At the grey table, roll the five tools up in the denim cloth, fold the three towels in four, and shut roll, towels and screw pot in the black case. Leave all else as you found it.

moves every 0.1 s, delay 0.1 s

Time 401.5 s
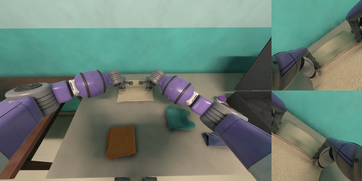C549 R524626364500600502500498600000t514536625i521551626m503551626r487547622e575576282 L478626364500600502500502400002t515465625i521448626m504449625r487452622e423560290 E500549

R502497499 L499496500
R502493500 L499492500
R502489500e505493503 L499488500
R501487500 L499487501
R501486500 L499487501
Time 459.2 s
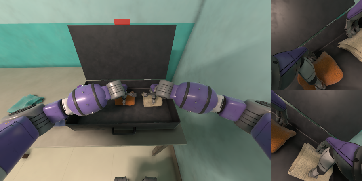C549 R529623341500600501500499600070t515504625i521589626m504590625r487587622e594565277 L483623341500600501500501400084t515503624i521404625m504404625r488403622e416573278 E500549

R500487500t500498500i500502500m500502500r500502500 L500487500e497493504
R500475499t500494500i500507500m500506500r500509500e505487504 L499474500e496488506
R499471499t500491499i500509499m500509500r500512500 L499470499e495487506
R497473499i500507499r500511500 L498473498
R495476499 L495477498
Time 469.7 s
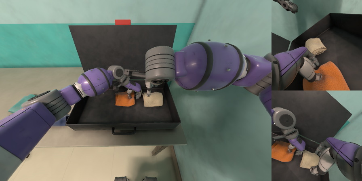C549 R518580321499600500524500597048t515515624i521578625m504578625r487579622e588537292 L498624341493600500401493493026t515476624i521434625m504435625r488435622e429567289 E500549

L500504499t500501500i500505500m500505500r500506500
Li500505500m500505500
Li500505500m500505500r500505500
Lt500499500i500505500m500505500r500505500
Li500505500m500505500r500505500
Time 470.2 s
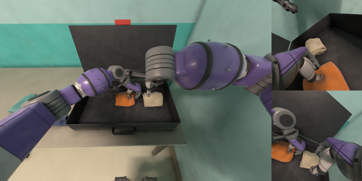C549 R518580321499600500524500597048t515515624i521578625m504578625r487579622e588537292 L498624341493600500401493493020t515477624i521442625m504442625r488443622e429567289 E500549

Li500505500m500505500r500505500
Li500505500m500505500r500506500
L499504500i500506500m500505500r500506500
Li500506499m500506500
Lt501492499m500502499
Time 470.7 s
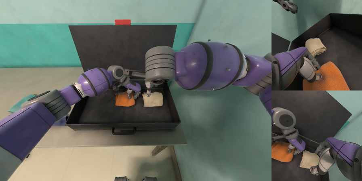C549 R518580321499600500524500597048t515515624i521578625m504578625r487579622e588537292 L498624341493600500400493493012t515477624i521449626m504449626r488451622e429567289 E500549

Lt502480496i499509496m501505497
Lt503469491i499515494m501507496
Lt503468489i499515493m501508496
Li500515493
Lt504470489i501516492m500508496
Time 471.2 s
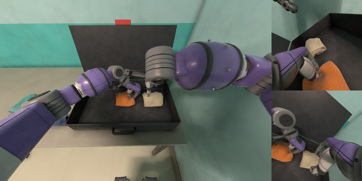C549 R518580321499600500524500597048t515515624i521578625m504578625r487579622e588537292 L498624341493600500400493493003t515471624i519453624m505452625r488453622e429567289 E500549

Lm500509496
Li499516492
Lt503470489
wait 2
L499499498
L499493498
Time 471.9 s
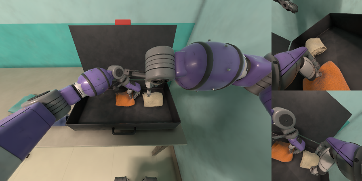C549 R518580321499600500524500597048t515515624i521578625m504578625r487579622e588537292 L498624342493600500400493493002t516470624i521453625m508453626r488453622e429567289 E500549

L497489499
L496485500
L494483500
L493482500
L491478500
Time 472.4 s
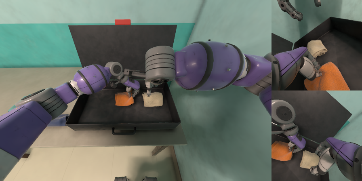C549 R518580321499600500524500597048t515515624i521578625m504578625r487579622e588537292 L496617341493600500400493493002t516469624i521453625m508452626r488453622e426565289 E500549

L487474500500501500500e487486501
L482471500e484484500
L480471500500501500500e484485499
L477471499499502500500
L474473499
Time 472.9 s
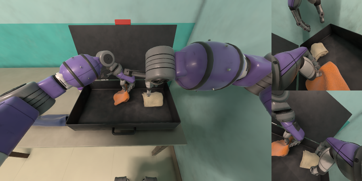C549 R518580321499600500524500597048t515515624i521578625m504578625r487579622e588537292 L488603341493600500400493494002t516469624i521453625m508452626r488453622e418558288 E500549

L473479500500501500500
L471485500500501500500
L469488500
L467490499
L463492500
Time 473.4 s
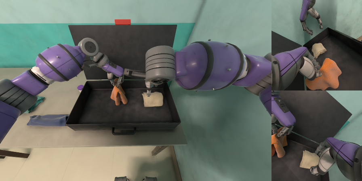C549 R518580321499600500524500597048t515515624i521578625m504578625r487579622e588537292 L473592341494600500400494496002t516469624i521453625m508452626r488453622e409553285 E500549

L461494499
L458495500
L458497500e483492487
L475499499
hold
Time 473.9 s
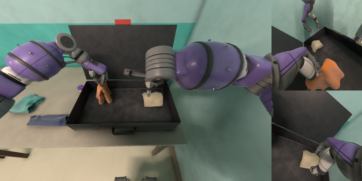C549 R518580321499600500524500597048t515515624i521578625m504578625r487579622e588537292 L452589340494600500400494496002t516469624i521453625m508452626r488453622e400550278 E500549

L500500500
hold
R500500500
hold
hold
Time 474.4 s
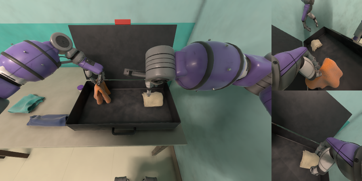C549 R518580321499600500524500597048t515515624i521578625m504578625r487579622e588537292 L449589340493600500400493496002t516469624i521453625m508452626r488453622e399549277 E500549

hold
hold
hold
hold
hold
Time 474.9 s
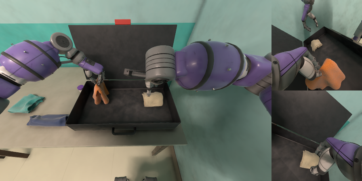C549 R518580321499600500524500597048t515515624i521578625m504578625r487579622e588537292 L449589340493600500400493496002t516469624i521453625m508452626r488453622e399549277 E500549

hold
hold
hold
hold
hold
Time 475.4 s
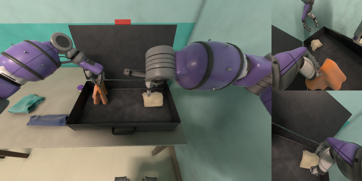C549 R518580321499600500524500597048t515515624i521578625m504578625r487579622e588537292 L449589340493600500400493496002t516469624i521453625m508452626r488453622e399549277 E500549

hold
hold
hold
hold
hold
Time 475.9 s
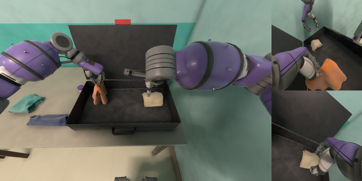C549 R518580321499600500524500597048t515515624i521578625m504578625r487579622e588537292 L449589340493600500400493496002t516469624i521453625m508452626r488453622e399549277 E500549

hold
hold
hold
hold
hold
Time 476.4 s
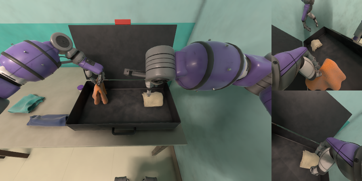C549 R518580321499600500524500597048t515515624i521578625m504578625r487579622e588537292 L449589340493600500400493496002t516469624i521453625m508452626r488453622e399549277 E500549

hold
hold
hold
hold
hold
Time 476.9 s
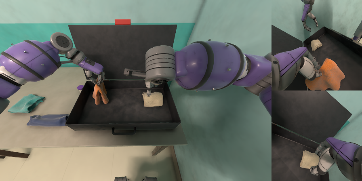C549 R518580321499600500524500597048t515515624i521578625m504578625r487579622e588537292 L449589340493600500400493496002t516469624i521453625m508452626r488453622e399549277 E500549

hold
hold
hold
hold
hold
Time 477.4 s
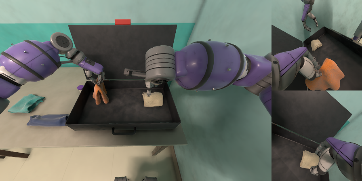C549 R518580321499600500524500597048t515515624i521578625m504578625r487579622e588537292 L449589340493600500400493496002t516469624i521453625m508452626r488453622e399549277 E500549

hold
hold
hold
hold
hold
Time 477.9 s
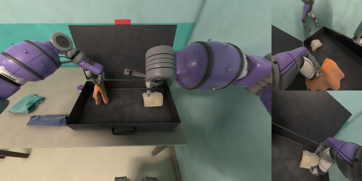C549 R518580321499600500524500597048t515515624i521578625m504578625r487579622e588537292 L449589340493600500400493496002t516469624i521453625m508452626r488453622e399549277 E500549

hold
hold
hold
L488503500
L478507499
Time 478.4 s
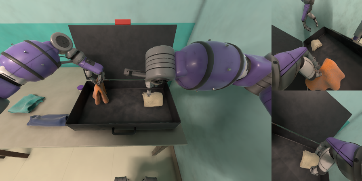C549 R518580321499600500524500597048t515515624i521578625m504578625r487579622e588537292 L449589340493600500400493496002t516469624i521453625m508452626r488453622e399549277 E500549

L482509498
L493510499500500501500
L510510500500501502500
L524509500500501503500
L533510500500501504500
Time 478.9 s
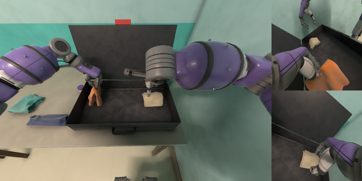C549 R518580321500600500524500597048t515515624i521578625m504578625r487579622e588537292 L446594340492600500400492497002t516469624i521453625m508452626r488453622e398550275 E500549

L538511500500501504500
L536511500500500503500
L534513500500500503500e517503513
L531515500500501504500
L530516501500501504500
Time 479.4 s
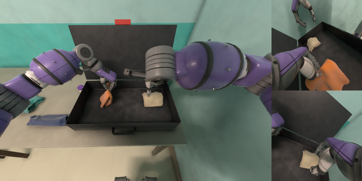C549 R518580321500600500524500597048t515515624i521578625m504578625r487579622e588537292 L465601340485599500401485498002t516469624i521453625m508452626r488453622e406554282 E500549

L529518500500501504500
L529518500501501504500
L527518500501500504500t502470488
L525517500500500504500
L523515500500501503500
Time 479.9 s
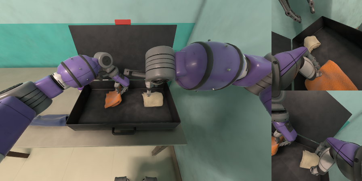C549 R518580321500600500524500597048t515515624i521578625m504578625r487579622e588537292 L479610340477597500403477499001t516469624i521453625m508453626r488453622e417557288 E500549

L523514500
L521513499
L519512500
L518511500
L517511500
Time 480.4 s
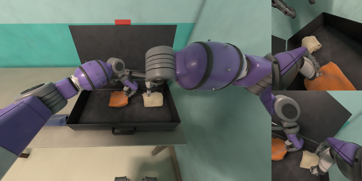C549 R518580321500600500524500597048t515515624i521578625m504578625r487579622e588537292 L491618340475597500403475500001t516469624i521453625m508453626r488453622e428561291 E500549

L516510500
L513508500
L508505500
hold
hold
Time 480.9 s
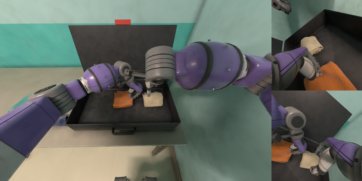C549 R518580321500600500524500597048t515515624i521578625m504578625r487579622e588537292 L497622340475597500403475500001t516469624i521453625m508453626r488453622e434563292 E500549

hold
Lt502473490i498513494m497507496r500498500
Lt500488496i499498499m497496499r500492500
Lt499504500i500483502m498483500r499481502
Lt500510500i500477501m499480500r500480500
Lt500513500i500478499m499483499r500487499
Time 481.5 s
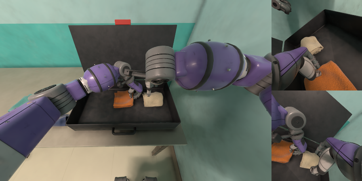C549 R518580321499600500524500597048t515515624i521578625m504578625r487579622e588537292 L497622340475597500403475500011t515469624i521443626m505442625r487440623e434563292 E500549

Lt500508500i500488499m499489500r500492498
Li500496500r500495500
Lr500496500
Lt500499500i500501500
hold
hold
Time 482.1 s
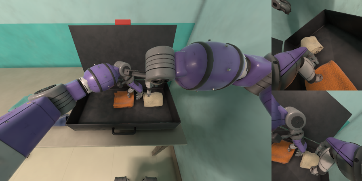C549 R518580321499600500524500597048t515515624i521578625m504578625r487579622e588537292 L497622340475597500403475500036t515478624i521428625m504428625r487427621e434563292 E500549

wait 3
L503492500
L506484500e501490505
L505480500
L502479500500499500500
L497477499500495499500
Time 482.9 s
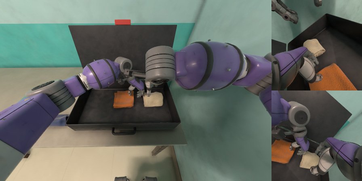C549 R518580321499600500524500597048t515515624i521578625m504578625r487579622e588537292 L499615340475597500403475500036t515478624i521428625m504428625r487427621e434560293 E500549

L492474499500490497500
L483471497500487495500
L476470496501485495500
L471471495501485495500
L469474494500485495500
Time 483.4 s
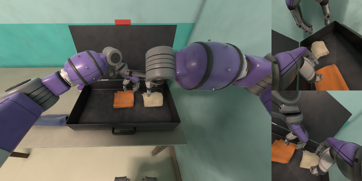C549 R518580321499600500524500597048t515515624i521578625m504578625r487579622e588537292 L491600339482598497404482479036t515478624i521428625m504427625r487427621e423556291 E500549

L470481494500485496500
L471486494501485496500e468493481
L472489493502485497500
L471489492502485498500
L471490492501485498500
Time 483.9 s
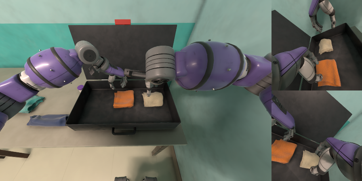C549 R518580321499600500524500597048t515515624i521578625m504578625r487579622e588537292 L475591335490599496413490452036t515478624i521428625m504427625r487427621e404553281 E500549

L470491492501485498500
L468492491502485498500
L468493490502485498500
L468494490501485498500
L466495490501485498500
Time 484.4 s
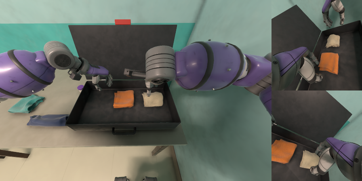C549 R518580321499600500524500597048t515515624i521578625m504578625r487579622e588537292 L459586330495600498430495428036t515478624i521428625m504427625r487427621e390549267 E500549

L465495490502485498500
L464496489502485498500
L464498488501485498500
L466498488501486498500
L478499493501491499500
